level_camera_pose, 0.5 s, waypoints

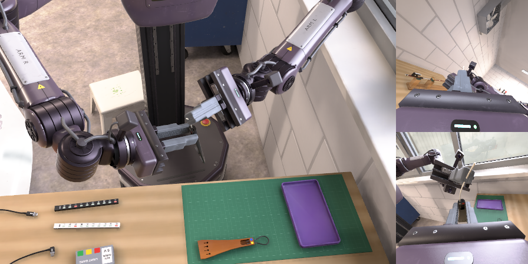R -4 568 464, 85 26 46, 44 13 -89, 17. L 7 498 446, -62 -28 -73, -48 -61 63, 0. Camera 836, 2 77 64, 100 -3 0
R499642366585526546544513411017 L502625362438472427452439563000

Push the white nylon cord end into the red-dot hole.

R499642366585526546544513411000 L504626360459490409465410526000
